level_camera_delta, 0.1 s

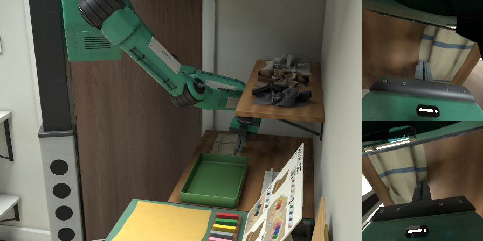R 230 814 1822, -15 99 4, 96 15 -24, 3. L 261 811 1925, -14 99 3, -96 -15 23, 3. Base. Camera 1629, 0 35 94, 100 1 0

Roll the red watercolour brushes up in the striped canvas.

R500502500500500500504 L500502500500500500503
